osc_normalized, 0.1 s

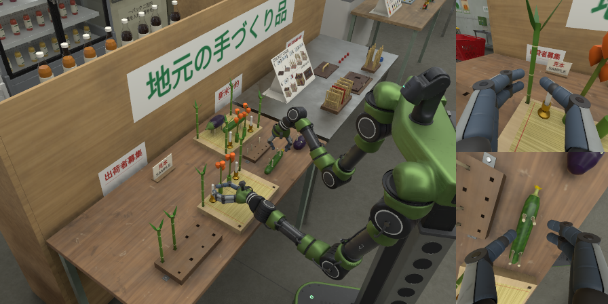R 417 -565 94, -6 -10 -99, -99 -8 7, 49, tips 0 -34 146, 12 33 147, -12 32 147. L 669 -143 152, 99 -11 -6, -11 -99 2, 24, tips 0 21 146, 12 -20 146, -12 -20 147. Base. Camera 466 1050 1372, 10 -76 -64, -99 -16 3

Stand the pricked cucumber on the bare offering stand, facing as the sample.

[0.020, 0.014, -0.002, 0.028, -0.025, -0.169, 0.16, 0.000, 0.000, 0.000, 0.000, 0.000, 0.000, 0.000, 0.000, 0.000, 0.000, 0.000, 0.000, 0.000, 0.000, 0.000, 0.61, 0.000, 0.000, 0.000, 0.000, 0.000, 0.000, 0.000, 0.000, 0.000, 0.000, 0.000, 0.000]
